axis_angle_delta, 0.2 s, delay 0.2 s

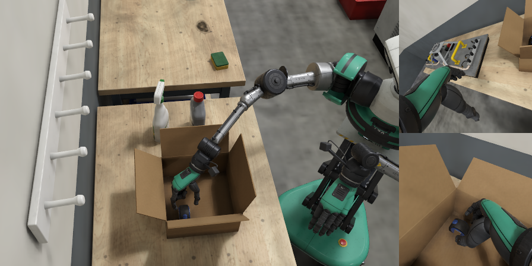R 730 -407 100, 25 33 -91, 81 -58 2, 39, tips 15 10 124, 15 84 125, 6 44 74, -10 40 66, -22 39 60. L 581 -11 297, 0 0 -100, -100 0 0, 96, tips 15 12 123, 21 -106 124, 4 -106 125, -13 -107 122, -28 -104 102. Camera 1262 8 1376, -50 -35 -79, -61 79 4

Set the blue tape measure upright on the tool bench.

right position: 0.5 0.1 -1.7; rotation: 0.00 0.05 -1.00 0.5; gripper: 3.0; thumb: 0.0 0.6 0.0; index: 0.0 -0.5 0.0; middle: 0.0 0.0 0.1; ring: 0.0 0.0 0.1; little: 0.0 0.0 0.0
left position: 0.0 0.0 0.0
